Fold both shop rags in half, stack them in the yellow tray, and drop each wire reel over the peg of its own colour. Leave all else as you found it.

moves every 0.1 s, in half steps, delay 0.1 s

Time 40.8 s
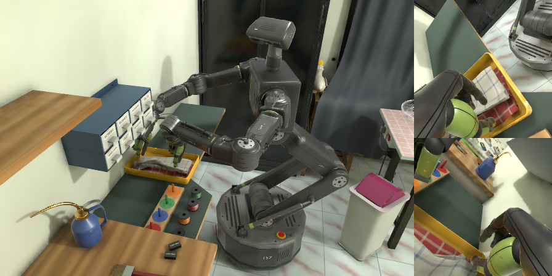C532 R425692523478593472474467409016t515525624i515569625m506543574r490540566l478539560e485653619 L465692507482597487475483405016t515475625i516432626m506456574r490460566l479461559e527643452

R517490527507500497500 L512486487503468502500
R518488530507498497500 L515488483503466502500
R518488530507498497500 L515490483505466504500
R516488529507500497500e497480528 L515494483505466504500
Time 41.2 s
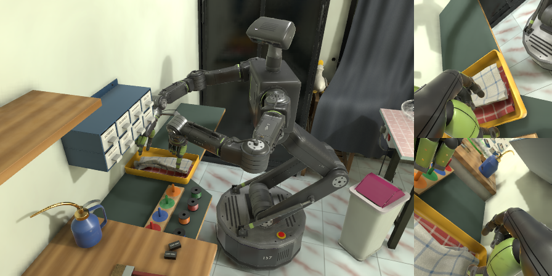C532 R428690529479595476474471408036t515512624i515582625m506543574r490540566l478539560e484651626 L468690503484598485497485401036t515488625i516418626m506456574r490460566l479461559e535642448

R519490529507500497500e495478524 L515494483503466502500
R519488529508500499500 L516496482503466502500
R518488530508500499500 L514498481502466504500
R518488530507500497500 L514498481502466504500
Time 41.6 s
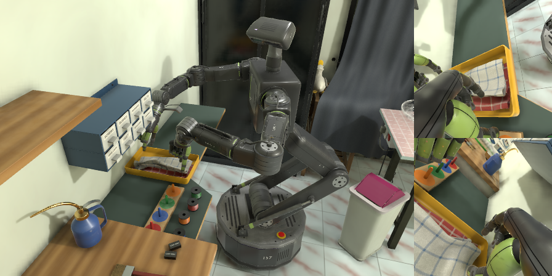C532 R431688535480596482473477406036t515511624i515582625m506543574r490540566l478539560e483646632 L471689499486598484523488404037t515488625i516418626m506456574r490460566l479461559e544641445

R518490530507500497500 L515498483505466504500
R516490529507498497500 L515500483505466504500
R517488527508498496500 L514500481503466502500
R516488529507500497500 L514500481503464502500
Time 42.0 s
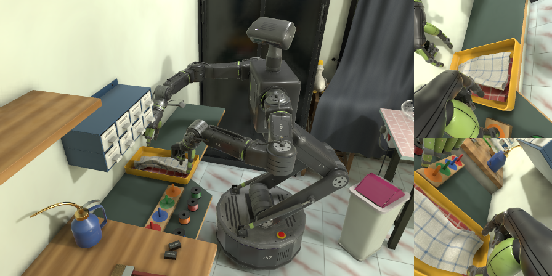C532 R435687541481597487473482405036t515511624i515582625m506543574r490540566l478539560e483643638 L474689495487598483548491413037t515488625i516418626m506456574r490460566l479461559e553640443

R518490530508500499500 L513500482503464502500
R518490530508500499500 L515500483503466502500
R517488527507500497500 L515500483502466504500
R516490529507500497500 L514500481502466504500
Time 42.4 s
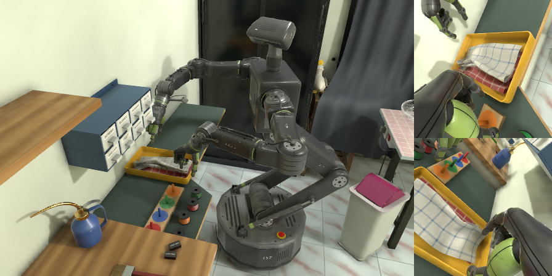C532 R438685547483598493473488404036t515511624i515582625m506543574r490540566l478539560e483640643 L476690490490598483569494428037t515488625i516418626m506456574r490460566l479461559e561639442

R518490530508500496500 L514500481505466504500
R518488530510500497500e504476518 L516500482505466504500
R517488527508498499500 L516500482503466502500
R516490529507500497500 L519506474502470501500
